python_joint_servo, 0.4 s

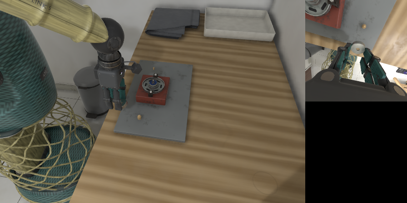R joints 164 21 19 129 -33 -50 46, 529 -183 92, -5 0 -100, -14 -99 1, 37. Torso joints 468. Camera 678 -658 601, -4 68 -74, 100 3 -3
arm.servo_j([2.864, 0.370, 0.329, 2.251, -0.569, -0.869, 0.798])
arm.gripper.move(0.037)
torso.move(0.468)

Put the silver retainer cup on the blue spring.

arm.servo_j([2.642, 0.321, 0.482, 1.943, -0.366, -1.164, 0.728])
arm.gripper.move(0.031)
torso.move(0.469)
